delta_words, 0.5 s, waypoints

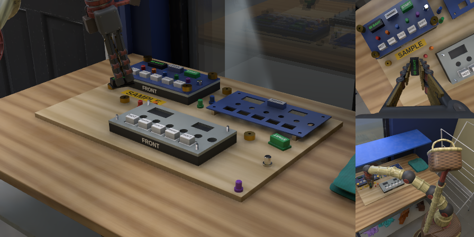R -155 493 1331, 18 98 12, 39 4 -92, 23. Base. Camera 589, -1 42 91, 100 3 0

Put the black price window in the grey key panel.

R right 72 near 92 tipaway 1 cw 49 tipleft 1 close 6 B500500500
